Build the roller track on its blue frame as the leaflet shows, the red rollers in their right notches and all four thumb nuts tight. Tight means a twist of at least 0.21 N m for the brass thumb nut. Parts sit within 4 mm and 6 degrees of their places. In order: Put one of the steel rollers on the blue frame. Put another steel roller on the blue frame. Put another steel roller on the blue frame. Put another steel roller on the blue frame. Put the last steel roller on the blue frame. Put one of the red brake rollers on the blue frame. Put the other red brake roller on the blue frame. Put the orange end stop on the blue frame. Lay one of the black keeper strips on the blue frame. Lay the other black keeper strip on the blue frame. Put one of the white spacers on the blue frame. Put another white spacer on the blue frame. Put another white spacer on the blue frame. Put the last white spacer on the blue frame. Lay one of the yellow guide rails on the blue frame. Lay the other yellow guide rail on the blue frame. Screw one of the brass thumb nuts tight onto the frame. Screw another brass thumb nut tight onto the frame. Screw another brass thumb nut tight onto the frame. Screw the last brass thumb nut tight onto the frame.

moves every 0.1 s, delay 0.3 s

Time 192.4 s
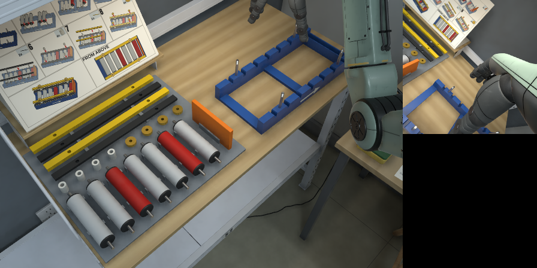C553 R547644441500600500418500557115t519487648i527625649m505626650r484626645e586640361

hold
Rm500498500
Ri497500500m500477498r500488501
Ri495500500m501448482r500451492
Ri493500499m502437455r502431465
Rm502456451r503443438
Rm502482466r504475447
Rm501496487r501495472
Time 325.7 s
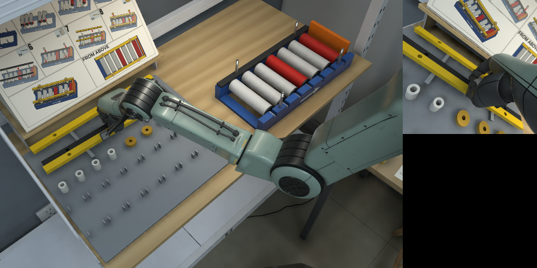C553 R445699402496600504436495577000t527579629i527616651m508552590r487548580e547651344

R506501493
R501498498i500498501
R498493501i500497501
R498488502i500498501
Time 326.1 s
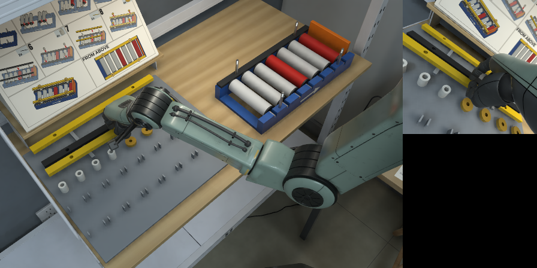C553 R450699397496600504436494577000t527579629i527617649m508552590r487548580e553654340

R500483501i500501500
R500485500
R500493500
hold
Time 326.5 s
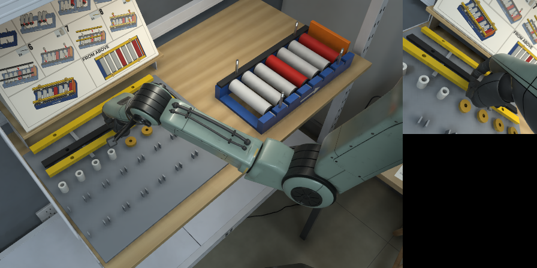C553 R449695397496600504436495577000t527579629i527615650m508552590r487548580e552653340

hold
R500500500
R500499500t492457520i492495500
R498499501501500499500t492459520i492491500
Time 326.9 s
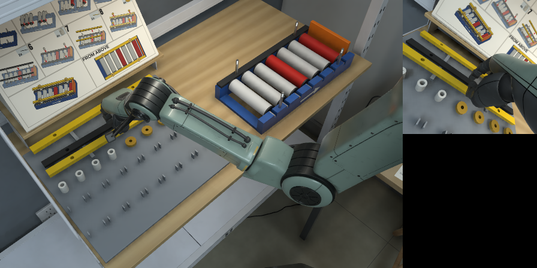C553 R449693397496600504436495577000t527579629i527616650m508552590r487548580e552653341

R496500502501500498500t494467513i494489500
R493500503501500498500t498492502i499489499
R491500505501500497500t500474500i500490500
R490501506501500496500t500476500i500490500
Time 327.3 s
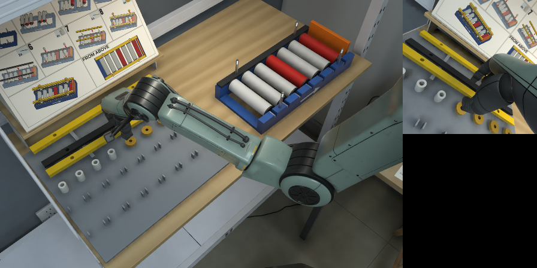C553 R449692397498600505436495577019t520543648i520609650m508552590r487548580e551653341

R487500506502500496500t500484499i500490500
R486500507502499496500t500501500i500489500
R485500508502499496500t500508500i500489500
R485500508503500495500t500510500i501489500
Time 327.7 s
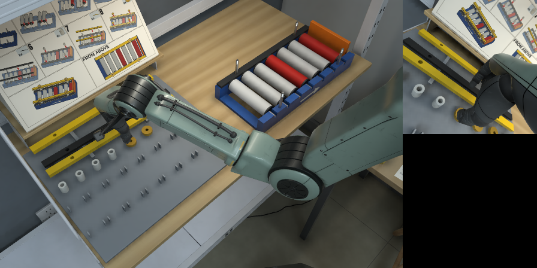C553 R445693400503600506436497577037t519518649i519596650m508552590r487548580e546650343

R485501507503500495500t500511500i501489500
R485501507502500496500t500511500i501489500
R486501507502500497500t500511500i501495500
R488501507501500499500t500510500i501495500
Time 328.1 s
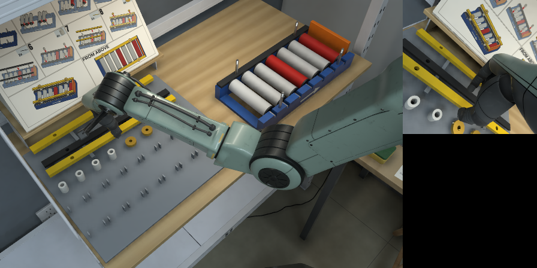C553 R439693403510599510435499576022t519526649i520582650m508552590r487548580e537645345

R490501505t500504500i500496500
R492500504i500498500
R496501503t501505499i501495499m500500499r500500499
Rt500502500i500499500m500501500r500500499
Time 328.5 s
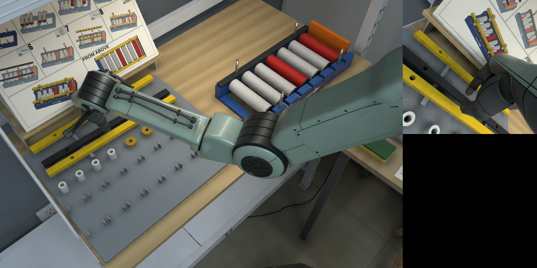C553 R433694406514598511435501576004t519540649i521573650m508552590r487548580e529639348

Rt500503499i500497499m500500499
Rt500499500i500501500m500500501r500500501
hold
R499504500t499495501i499506501
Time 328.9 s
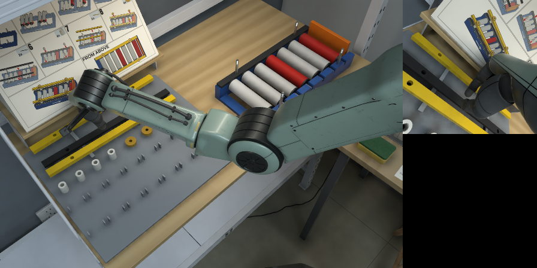C553 R431694407514598511435500576000t520543649i522569650m508553589r487548579e526637349

R499513502t500493500i499507500
R499515502t500494500i499506500
R500509501
R501504499
R502504498
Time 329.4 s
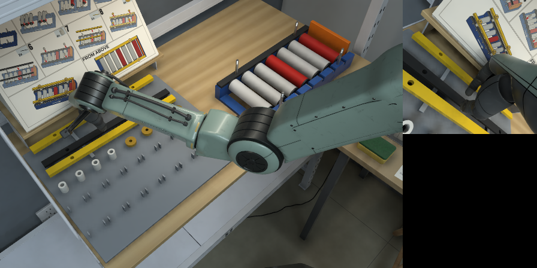C553 R431697408514598511435500576006t519539649i521574650m508553590r487548580e526637349

R501505499
R500506500
R500505500
R501504500
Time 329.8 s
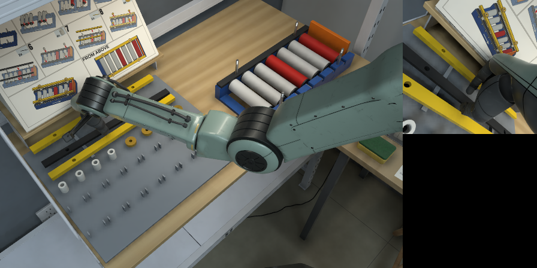C553 R431700408514598511435500576010t520536649i521577650m508553590r487548580e526637349

hold
hold
hold
Rt500504500i500497500
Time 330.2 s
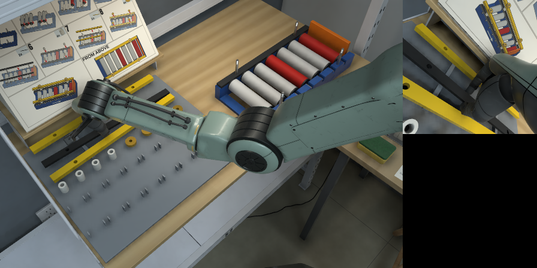C553 R431702408514598511435500576010t520536649i521577650m508553590r487548580e526637349

Rt500505500i500496500
Rt500505500i501496500
Rt500502499m500500499r500500499
Rt501509497i502491497m500500497r500500497
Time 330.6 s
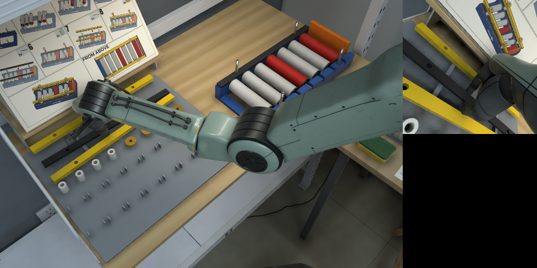C553 R431702408514598511435500576008t520537649i521575650m508553590r487548580e526637349

Rt501515495i502485495m500499496r500500496
R500494500t501517495i502483494m500500496r500500496
R500484500m500500496r500500496
R503473500t502517495m500500496r500500497
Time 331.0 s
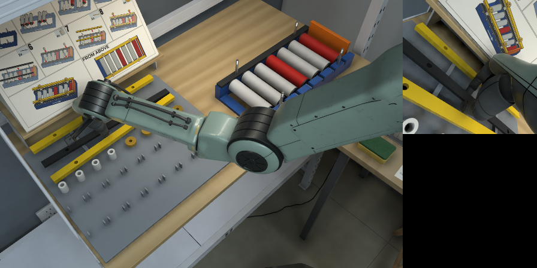C553 R431702408514598511435500576005t520539648i522573650m508553588r487548578e526637349

R508464501m500500496r500500497
R518464504m500500496r500501497
R533471507500500499500
R544477509m500500496r500501497
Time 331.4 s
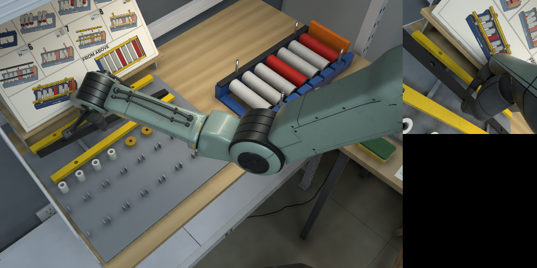C553 R432694408513598512435500576004t519540648i521573650m508552583r487548573e527638349

R548479511501500498500
R548479511m500501497r500501498
R548479511
R549482511500500498500t503516495r500502499
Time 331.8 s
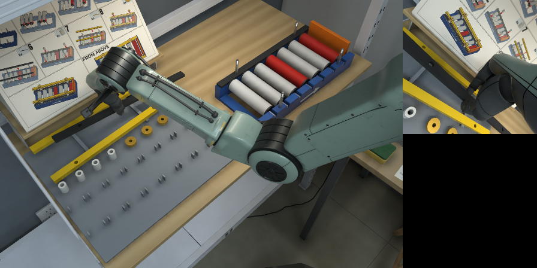C553 R447681411513598512435499576004t519540648i521573650m508553578r487550570e536644348

R551487511
R552492511500500498500
R553497512501500498500
R553501512
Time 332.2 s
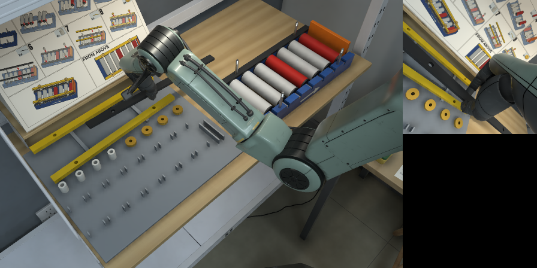C553 R468673415514598513435499576005t519540648i521573650m508554576r487551568e549651347

R553502511500500498500
R552502511500500498500
R552502511501500498500
R552502511
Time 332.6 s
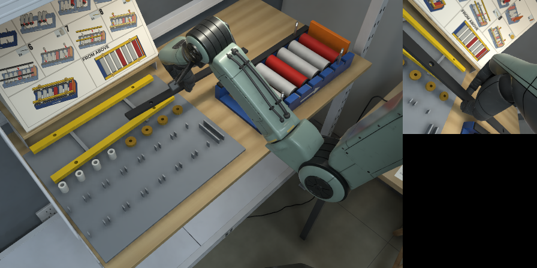C553 R491672420515598514434499575005t520540648i521573650m508554576r487552568e562656345

R552502511
R552502511501501498500
R552502511
R552502511501500498500
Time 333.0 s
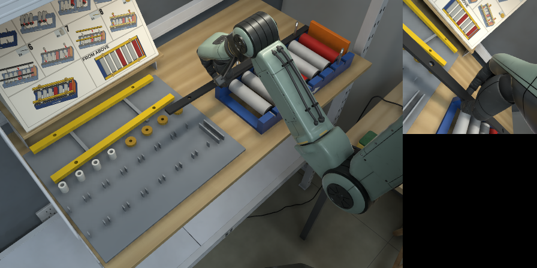C553 R514672425516597515434499575005t520540648i521573650m508554576r487552568e574659340

R552502511
R551502511
R551503511500500498500
R550502511501500498500
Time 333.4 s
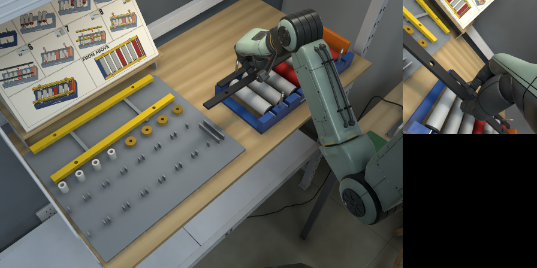C553 R538673430518597516434499575005t520540648i521573650m508554576r487552568e582660335

R547501510
R541503508
R531505507500500498500
R520505504
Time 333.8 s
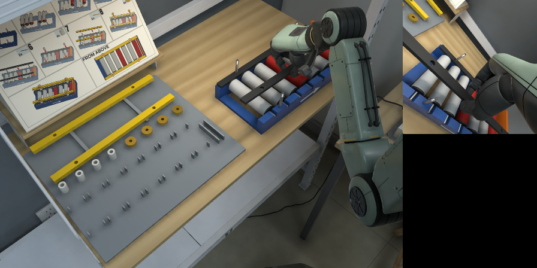C553 R560674435518597517433499575005t520540648i521573650m508554576r487552568e585660333

R508503502
hold
hold
R500499500
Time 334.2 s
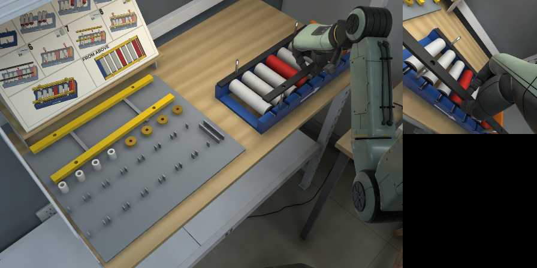C553 R572676438519597517433500575005t520540648i521573650m508554576r487552568e586660333

R501501500501500500500
R502505500503501500500
R501507499503501501500
R500506499
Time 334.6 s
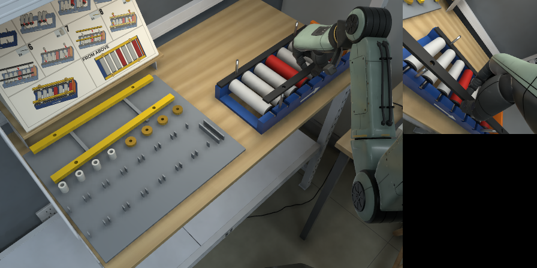C553 R572676438520596517433500575005t520540648i521573650m508554576r487552568e586660333

R500504500501500500500
R501505500
R500504500
R500502500
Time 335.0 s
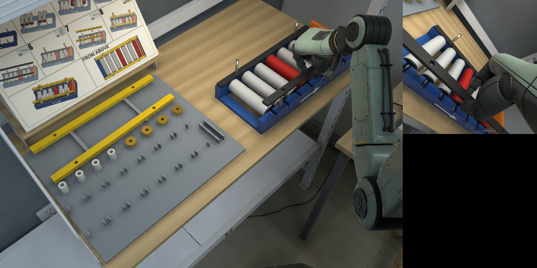C553 R572679438519596520434497575005t520540648i521573650m508554576r487552568e586660330

hold
hold
R500504500
R500508500
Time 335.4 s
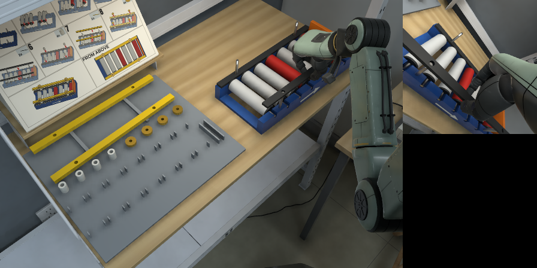C553 R573680438519596521434497575005t520540648i521573650m508554576r487552568e586660329

R500509499
R500508499
R500505500
hold
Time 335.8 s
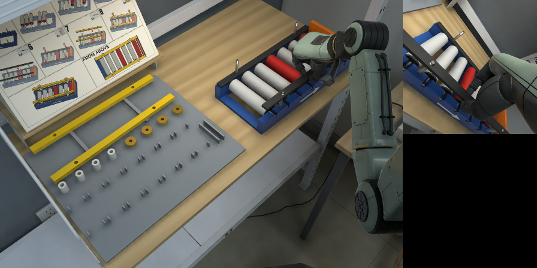C553 R573683438519596521434497575005t520540648i521573650m508554576r487552568e586660328

R500500500
hold
R500500500
R500506500
R500512500
R499516499
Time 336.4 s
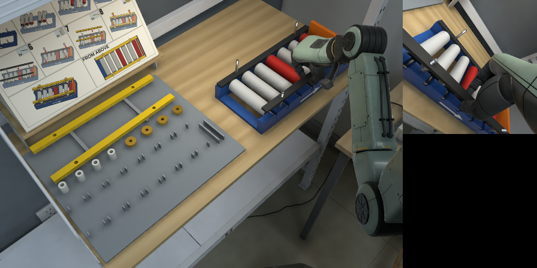C553 R573685438519596521434497575005t520540648i521573650m508554576r487552568e586660327

R499517499
R500514499500499500500
R500510500
R500505500500500500500
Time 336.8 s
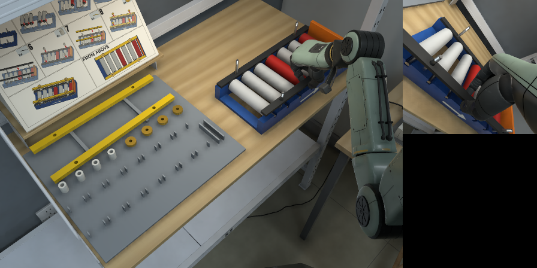C553 R572689438519596520434497575005t520540648i521573650m508554576r487552568e586660325

hold
hold
Rt502513496i502488496
Rt501504499i501496499
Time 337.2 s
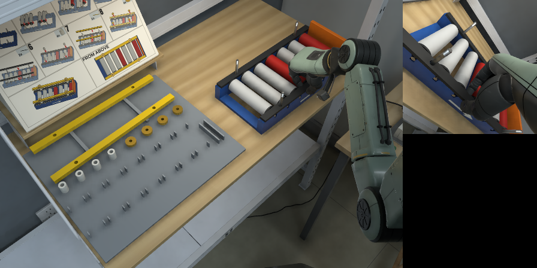C553 R572694438519596520434498575005t520540648i521573650m508554576r487552568e586660324

R499499500t500499500i500501500
R499498500
R500498500t500499500
R500496500i500501500
R500488500t500497500i499503500
R498479499t500497500i499503500
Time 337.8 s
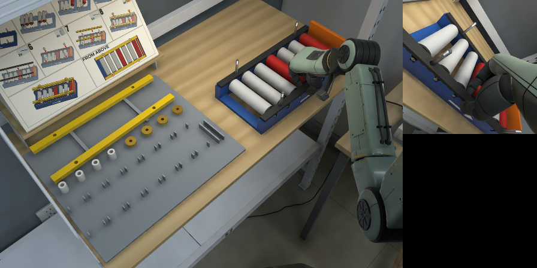C553 R572694438519596520434498575007t520538649i521575650m508554576r487552568e586660324

R490472497499500501500t500497500m500498503r500498504
R479470495498500502500t500498500i500501500m500500505r500497507
R467474492497499502500i500501500m500500505r500497508
R457479489497499502500m500500508r500499506
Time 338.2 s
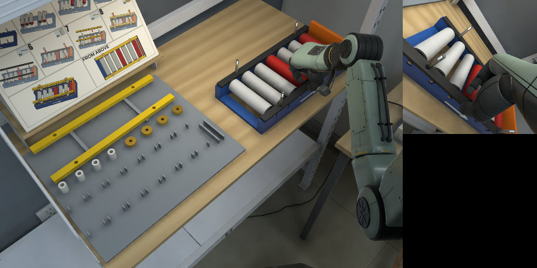C553 R572688438519596521434497575011t520535649i520578650m508554576r487552568e586660325

R452486487497499502500r500500504
R450492487498499502500m499500506r500500503
R450498487498499502500
R450502487497499503500m500500502
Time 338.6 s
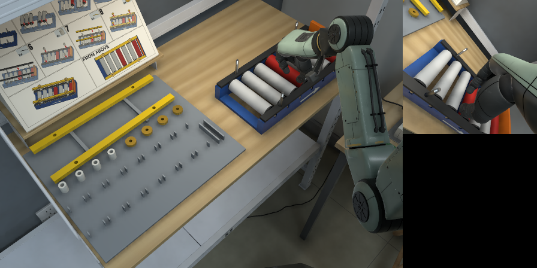C553 R558677434517597517433498574013t519534648i520579650m508552583r487548577e586660330

R451507487497499503500
R451509488498499503500m500500501
R450509488498499503500
R451510487498499503500
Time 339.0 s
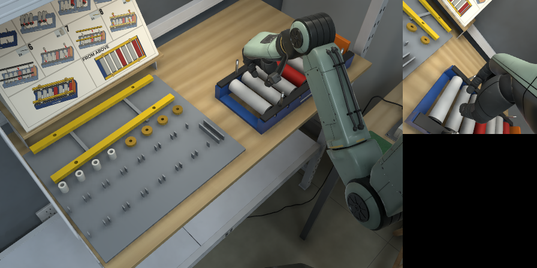C553 R536675428514598514432499574013t519534649i521579650m508552589r487548579e583660332

R451510487498499503500
R451510487498499503500
R451510487498499503500
R451510487498499503500
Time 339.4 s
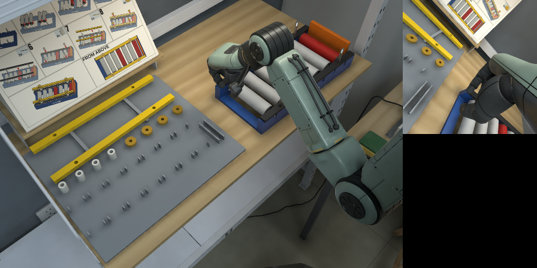C553 R514680422511599511432499573013t519534649i521579650m508552589r487548579e579660335

R451509487497499503500
R451509488497499503500
R451510488498500503500
R451510487498500503500
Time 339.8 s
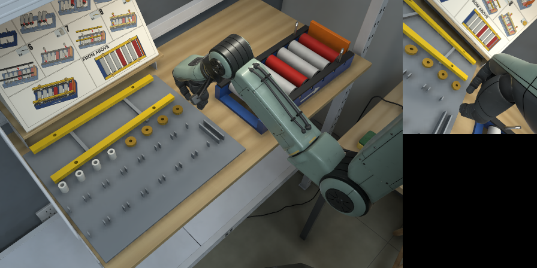C553 R492684416508599508431500572013t519534649i521579650m508552589r487548579e571658339

R451509487498499503500
R451509488498499503500
R453509489498499503500
R458508490498499503500
